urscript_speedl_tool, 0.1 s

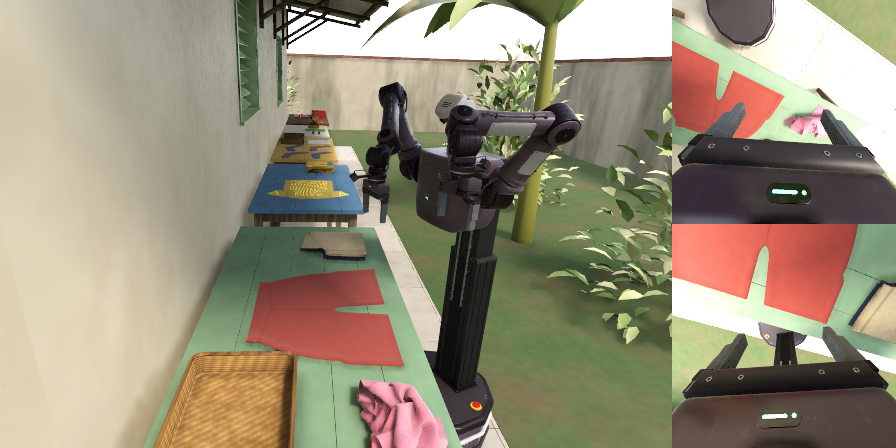R 153 491 1431, 0 100 0, -43 0 90, 110. L 340 377 1083, 0 100 0, 43 0 -90, 110. Base. Camera 1625, 1 35 94, 100 -3 0

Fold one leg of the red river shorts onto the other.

speedl(in_tool([-0.004, 0.000, -0.001, 0.00, 0.00, 0.00]), a=5) # right
rq_move(0) # right
speedl(in_tool([0.005, 0.000, -0.001, 0.00, 0.00, 0.00]), a=5) # left
rq_move(0) # left
set_base([0.224, 0.105, 0.19])
